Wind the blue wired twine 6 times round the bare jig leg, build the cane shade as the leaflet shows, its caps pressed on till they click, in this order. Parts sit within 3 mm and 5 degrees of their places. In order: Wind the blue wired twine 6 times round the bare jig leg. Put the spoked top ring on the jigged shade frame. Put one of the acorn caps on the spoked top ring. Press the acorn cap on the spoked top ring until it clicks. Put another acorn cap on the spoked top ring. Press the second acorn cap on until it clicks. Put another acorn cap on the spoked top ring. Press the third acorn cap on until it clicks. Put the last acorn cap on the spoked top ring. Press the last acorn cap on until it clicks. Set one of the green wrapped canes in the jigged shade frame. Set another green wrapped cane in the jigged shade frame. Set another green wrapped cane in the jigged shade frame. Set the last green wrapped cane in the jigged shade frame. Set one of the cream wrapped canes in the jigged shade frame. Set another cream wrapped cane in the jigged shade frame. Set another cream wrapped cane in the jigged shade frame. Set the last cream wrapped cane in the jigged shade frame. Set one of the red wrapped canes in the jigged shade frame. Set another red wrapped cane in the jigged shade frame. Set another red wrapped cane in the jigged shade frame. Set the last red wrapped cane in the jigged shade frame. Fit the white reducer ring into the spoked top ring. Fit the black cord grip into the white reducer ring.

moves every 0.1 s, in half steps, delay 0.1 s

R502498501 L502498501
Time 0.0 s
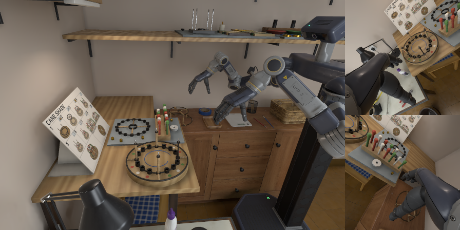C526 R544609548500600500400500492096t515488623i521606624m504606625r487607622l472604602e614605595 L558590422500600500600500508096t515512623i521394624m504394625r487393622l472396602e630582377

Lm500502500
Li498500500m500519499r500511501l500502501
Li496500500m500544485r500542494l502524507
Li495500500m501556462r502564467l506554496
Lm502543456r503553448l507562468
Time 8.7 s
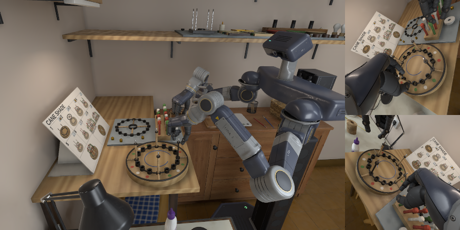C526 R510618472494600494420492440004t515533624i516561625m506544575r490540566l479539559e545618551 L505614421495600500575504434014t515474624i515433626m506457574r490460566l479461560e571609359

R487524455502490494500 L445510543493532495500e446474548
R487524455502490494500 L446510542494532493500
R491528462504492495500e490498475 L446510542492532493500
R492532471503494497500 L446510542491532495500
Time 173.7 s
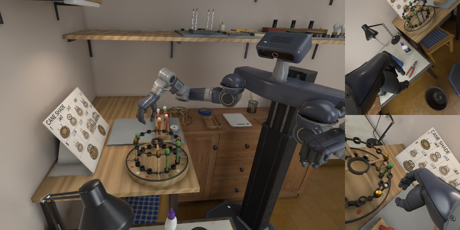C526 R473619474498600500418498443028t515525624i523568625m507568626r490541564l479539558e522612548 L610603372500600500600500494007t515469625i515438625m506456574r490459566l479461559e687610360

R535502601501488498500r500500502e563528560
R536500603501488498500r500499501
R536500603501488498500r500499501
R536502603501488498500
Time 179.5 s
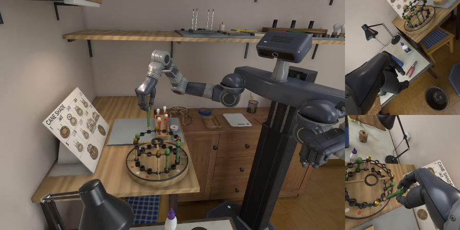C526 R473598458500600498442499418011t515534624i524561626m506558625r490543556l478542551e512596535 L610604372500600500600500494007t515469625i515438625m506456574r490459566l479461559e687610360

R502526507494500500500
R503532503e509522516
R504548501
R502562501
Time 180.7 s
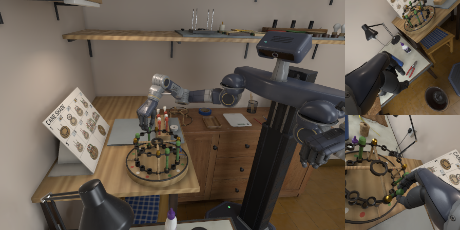C526 R473625458500600496442497418011t514533624i523560625m506558625r490543556l478542551e518615541 L610604372500600500600500494007t515469625i515438625m506456574r490459566l479461559e687610360

hold
Rt501506499i499496499m500498499
R501498503t501500500i500500501m500499500
Rt500499500i500502500m500502500
R501496503t500497500i500503500m500503500
R502480501t500497500i500504499m500504500
R503464503t500494500i500506500m500508500r500499502l500499501
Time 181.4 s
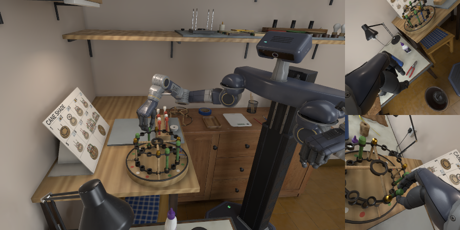C526 R473624459500600496442497418016t515531624i524563626m506560625r490543556l478542551e517614541 L610604372500600500600500494007t515469625i515438625m506456574r490459566l479461559e686610360

R505466510500502500500m500507500r500496504l501498505
R507478522500506500500r500499505l500499503
R513488545500510500500r500497505l501499506
R520496567503516499500r500500506l501499504
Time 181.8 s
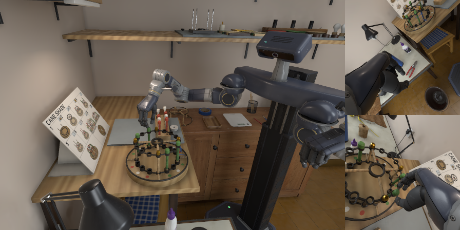C526 R474618462500600496440497420027t514525624i524568626m506568625r490541560l478540555e519612544 L610604372500600500600500494007t515469625i515438625m506456574r490459566l479461559e687610360

R523502581503520499500e542506554
R524502590503522499500l500500502
R525502593504522500500r500500502l500500501
R524502588504522500500r500500501
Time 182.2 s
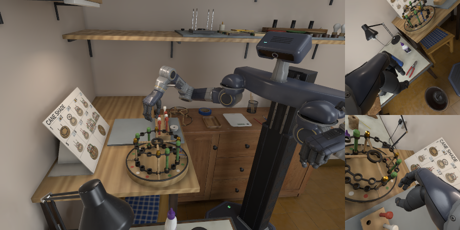C526 R479619480500600498428498430028t514525624i524568626m506568625r490540565l479539559e529614556 L610603372500600500600500494007t515469625i515438625m506456574r490459566l479461559e686610360

R522504572503518499500
R516506555503512499500
R511516534502508501500
R506524517
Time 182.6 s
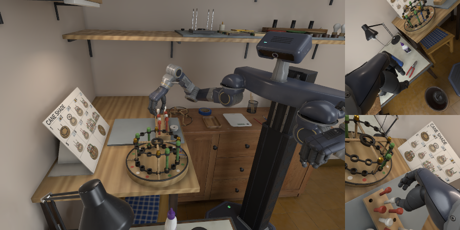C526 R482620495500600500420500440028t514525624i524568626m506568625r490540566l479539559e538618561 L610603372500600500600500494007t515469625i515438625m506456574r490459566l479461559e686610360

R503516508e513506505
hold
hold
hold
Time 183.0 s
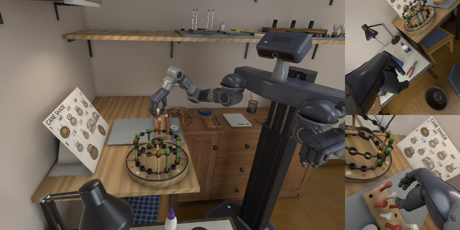C526 R483623496500600500420500440028t514525624i524568626m506568625r490540566l479539559e540619562 L610604372500600500600500494007t515469625i515438625m506456574r490459566l479461559e686610360

R502514501
R504528501
R504530501
R504526501
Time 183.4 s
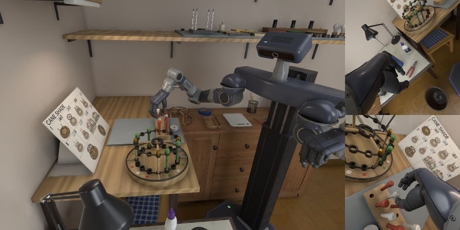C526 R483627496500600500420500440028t514525624i524568626m506568625r490540566l479539559e542623562 L610604372500600500600500494007t515469625i515438625m506456574r490459566l479461559e686610360

R504516501
R501504503500502500500
hold
hold
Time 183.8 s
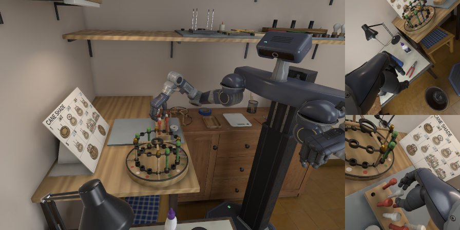C526 R483630496500600500419500441028t514525624i524568626m506568625r490540566l479539559e542625562 L610604372500600500600500494007t515469625i515438625m506456574r490459566l479461559e686610360

R502500501t501504500i500495500m500496500
R502502501t501505500i500494500m500495500
Ri500494500
Rt500504500i500494500m500495500
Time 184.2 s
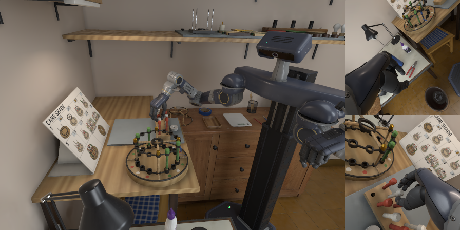C526 R483631496500600500419500441019t515529624i524563626m506564625r490540566l479539559e543625562 L610604372500600500600500494007t515469625i515438625m506456574r490459566l479461559e686610360

R504500501t500504500i500494500m500495500
Rt500504500i500494500m500495500
R502500501t500499500i500499499m500495500
Rt500503499i500497499m500499499
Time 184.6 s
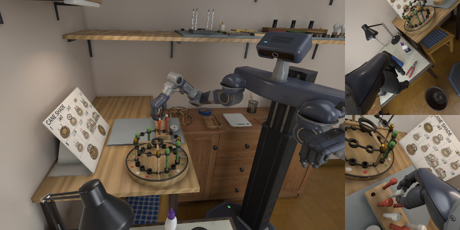C526 R483631496500600500419500441013t515530625i524558626m506559626r490540566l479539559e543625562 L610604372500600500600500494007t515469625i515438625m506456574r490459566l479461559e686610360

Rt501509497i499495498m500498498r500500499l500500499
R502496501t501514496i499494498m500497498r500500497l500500497
R502472501t501511497l501500497
R502448501r500500497
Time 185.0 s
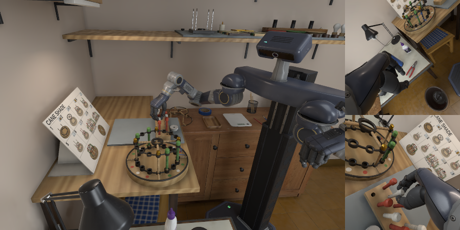C526 R483628496500600500419500441011t515532624i524558625m506559625r490540564l479539557e542623562 L610604372500600500600500494007t515469625i515438625m506456574r490459566l479461559e686610360

R500448500r500500497l501501498e478458502
R494460493l501501498e480462501
R483466483
R475466471r500500497l500500498
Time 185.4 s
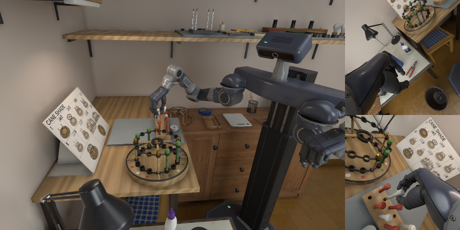C526 R481619494500600500419500441012t515532624i524558625m506559625r490540561l479540555e536615561 L610603372500600500600500494007t515469625i515438625m506456574r490459566l479461559e686610360

R478462457
R485454443
R491446433t502510498r500501498l500501498
R494440425
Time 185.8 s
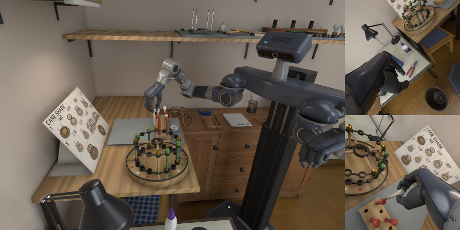C526 R476609482500600500419500441012t515532624i524558625m506559625r490540558l479540553e525605553 L610604372500600500600500494007t515469625i515438625m506456574r490459566l479461559e686610360

R493438423e450434445
R493440423r499501499l500501499e458432441
R495450428
R496462432
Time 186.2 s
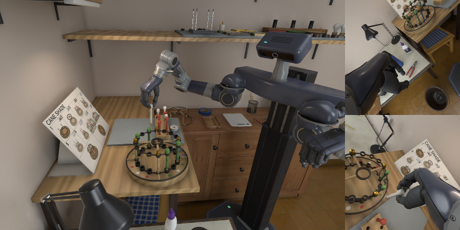C526 R475597465500600500419500441011t515532624i524558625m506559625r490542557l478542551e515591541 L610604372500600500600500494007t515469625i515438625m506456574r490459566l479461559e686610360

R493480427r500501499
R492496418
R492502407500502500500
R492502403e480478424
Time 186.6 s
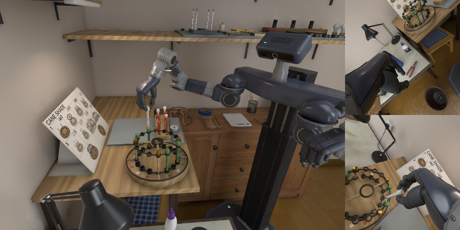C526 R472594447501600500419501441011t515532625i524558625m506559625r490542556l478542551e509586525 L610604372500600500600500494007t515469625i515438625m506456574r490459566l479461559e686610360

R492504403e485478426
R493504405t502511497i498493498m500495498r500501500
R492502414t502513496
R493504427i498492498
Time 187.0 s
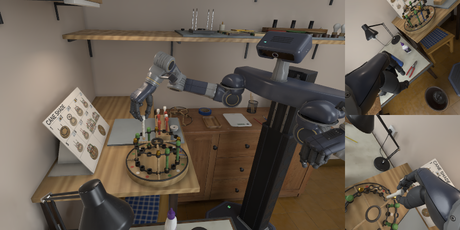C526 R470595425501600501419501442011t515532624i524558626m506559625r490543556l478542551e506582508 L610604372500600500600500494007t515469625i515438625m506456574r490459566l479461559e687610360

R495508451m500494498
R498512476
R500508494
R502502501497500501500
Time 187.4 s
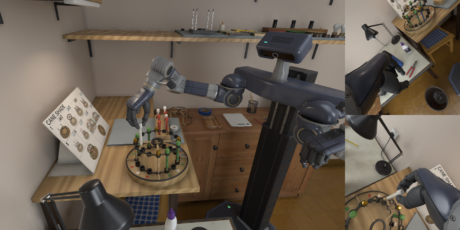C526 R469597418500600501419501442011t515532624i524558626m507559625r490543556l478542551e506582501 L610604372500600500600500494007t515469625i515438625m506456574r490459566l479461559e687610360

Rt502511497i499493498m499495498
Rt502509498i499494498m499496498
hold
hold
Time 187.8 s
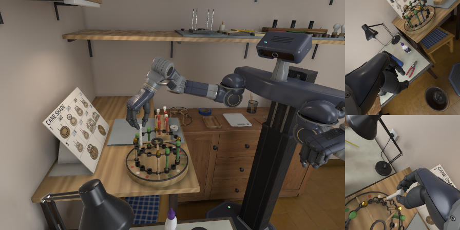C526 R469597417500600500419500442011t515532625i524558626m506559625r490543556l478542551e506582501 L610604372500600500600500494007t515469625i515438625m506456574r490459566l479461559e687610360

R500498504t502510497
hold
hold
hold
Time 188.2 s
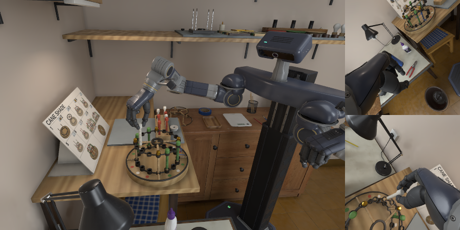C526 R469597418500600500419500442011t516532624i524558626m506559625r490543556l478542551e506582502 L610604372500600500600500494007t515469625i515438625m506456574r490459566l479461559e687610360

R502508505496500499500t501511497
R504518506494500498500i499493497
R504526506
R502532505498500499500
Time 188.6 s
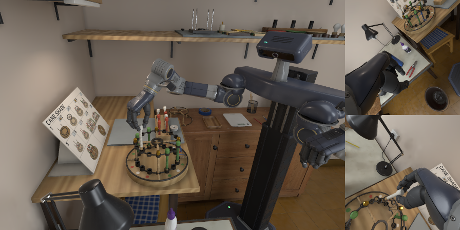C526 R470601418501600497419499442011t515532624i525558626m506559625r490543556l478542551e505586504 L610604372500600500600500494007t515469625i515438625m506456574r490459566l479461559e687610360

R501548503t502512496m500496498e497526514
R502564501i498493498e497532514
R501570503e498538516
R501566503
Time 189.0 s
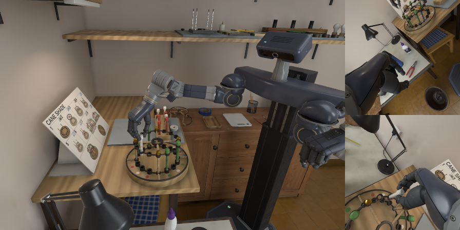C526 R470614418501600497419499442011t515533624i525558626m506559625r490543556l478542551e505593507 L610604372500600500600500494007t515469625i515438625m506456574r490459566l479461559e687610360

R501550503
R501534503
R501528503
R501524503
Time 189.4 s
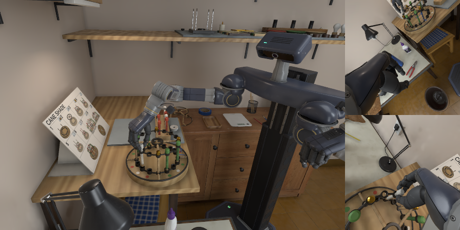C526 R470624418501600497419499442011t515533624i524558626m506559625r490543556l478542551e505598509 L610604372500600500600500494007t515469625i515438625m506456574r490459566l479461559e687610360

R501512503
hold
R504500501
hold
Rt501508498i498494498m500497499
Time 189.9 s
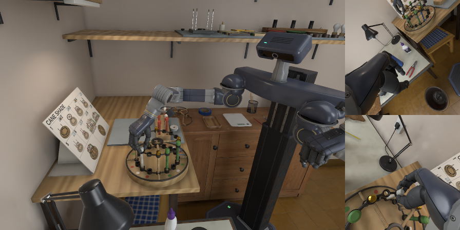C526 R470625418501600497419499442011t515532624i524558626m506559625r490543556l478542551e505600509 L610604372500600500600500494007t515469625i515438625m506456574r490459566l479461559e687610360

R501498503t500503499i499498499m500499499
Rt500499500i500501500m500501500
Rt500498500i500502500m500502500
R501494503t500497500i500503500m500503500
R501480503t500496500i500504500m500504500
R502466505t500494500i500509500m500507500r500498503l501498502
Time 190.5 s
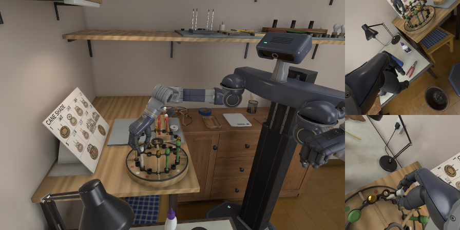C526 R470623418501600497419499442018t515529624i524562626m506562625r490543556l478542551e505599509 L610604372500600500600500494007t515469625i515438625m506456574r490459566l479461559e687610360

R505470521t500497500r500499503l500499503e502482518
R507480543t500498500i500505499r500498507l501498506
R512490571500498500500l500499504
R514494593500496500500r500500504
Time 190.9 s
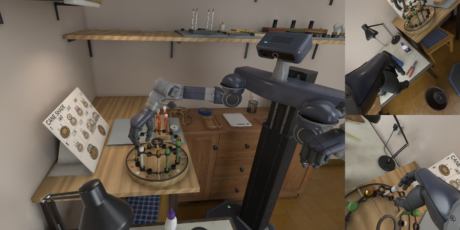C526 R471619427501600497419499441028t515525624i524569625m506568625r490541562l479540556e506597516 L610604372500600500600500494007t515469625i515438625m506456574r490459566l479461559e687610360

R517494603500496500500r500500502l500500502
R518494605502496501500i500499500r500500502e528514583
R519496603503496499500e536512586
R517496603503496499500l500500502
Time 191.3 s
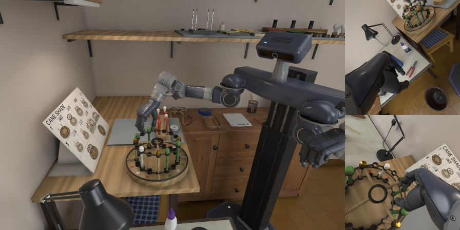C526 R475618450500600497421499439028t515525624i524568625m506568625r490541565l478540558e512601536 L610604372500600500600500494007t515469625i515438625m506456574r490459566l479461559e687610360

R517496603500496500500r500499501
R519500603500496500500
R518502605503496499500e557524569
R517502603503496499500e560522563
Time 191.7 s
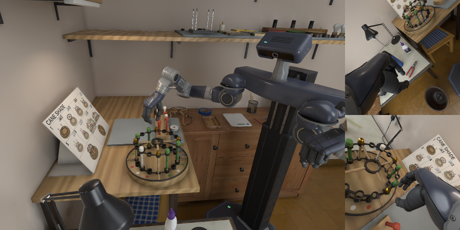C526 R479618472500600498423499437028t515525624i524568625m506568625r490540566l478540560e524607552 L610603372500600500600500494007t515469625i515438625m506456574r490459566l479461559e686610360

R518504601503496499500e564526558
R519504603501496498500
R519502603500496500500
R517504603502496501500
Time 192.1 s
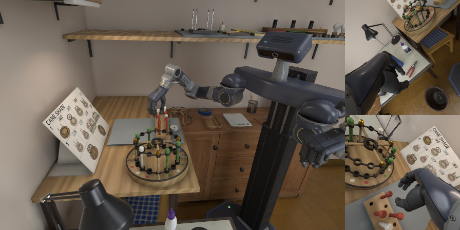C526 R483619495500600498425499434028t515525624i524568625m506568625r490540566l478540560e539614564 L610604372500600500600500494007t515469625i515438625m506456574r490459566l479461559e686610360

R517504603502496501500
R517504603503496499500e560516527
R519502601503496499500e557510524
R518502601500496500500e553510518
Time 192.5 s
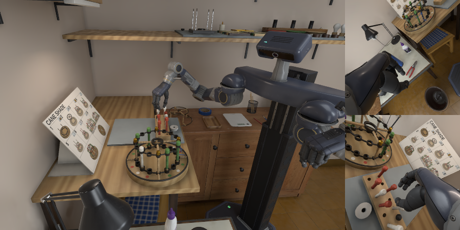C526 R486620518500600499427499432028t515525624i524568625m506568625r490540566l478540560e553618569 L610604372500600500600500494007t515469625i515438625m506456574r490459566l479461559e686610360

R517502592500496500500
R514504576
R510512548503498499500
R505518526
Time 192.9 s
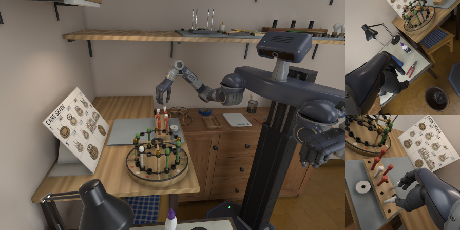C526 R489621534500600499428499430028t515525624i524568625m506568625r490540566l478540560e560621571 L610603372500600500600500494007t515469625i515438625m506456574r490459566l479461559e686610360

R503514510
hold
hold
hold
hold
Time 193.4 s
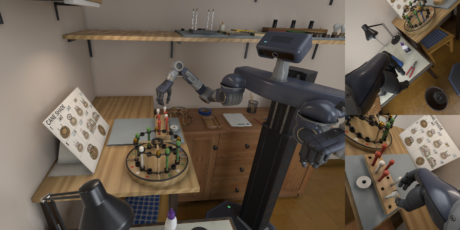C526 R489623536500600500428500430028t515525624i524568625m506568625r490540566l478540560e561622571 L610604372500600500600500494007t515469625i515438625m506456574r490459566l479461559e686610360

hold
R501498498
hold
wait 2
R504514500
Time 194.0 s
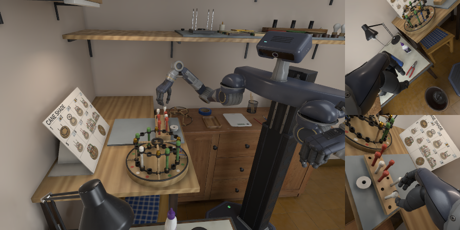C526 R489623535500600500428500430028t515525624i524568625m506568625r490540566l478540560e561622571 L610604372500600500600500494007t515469625i515438625m506456574r490459566l479461559e686610360

R504528500
R504532501
R502528501
R502516501
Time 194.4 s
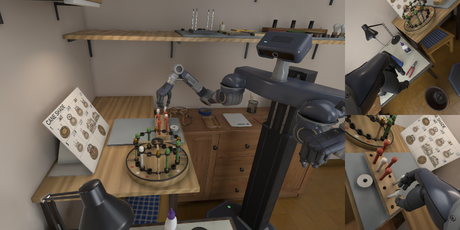C526 R490630535500600500428500430028t515525624i524568625m506568625r490540566l478540560e563627569 L610603372500600500600500494007t515469625i515438625m506456574r490459566l479461559e686610360

hold
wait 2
Rt500505500i500496500m500496500
R502502501
Rm500496500
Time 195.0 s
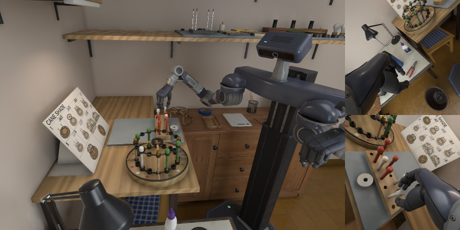C526 R490630535500600500428500430024t515527624i524566625m506566625r490540566l478540560e563627569 L610604372500600500600500494007t515469625i515438625m506456574r490459566l479461559e686610360

R502502501t500504500i500496500m500496500
Rt500504500i500496500m500496500
Rm500496500
Rt500504500i500496500m500495500
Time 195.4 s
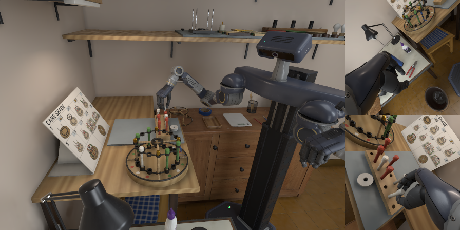C526 R490631535500600500428500430015t515532624i524562625m506561625r490540566l478540560e564628569 L610604372500600500600500494007t515469625i515438625m506456574r490459566l479461559e686610360

Rt500499500i499496500m501500500
Rt500505499i499499500m500499499
R500494500t501510497i499498499m500497498r500501498l501500498
R500470500t501513496i499498498m500496498r500500497e494476511
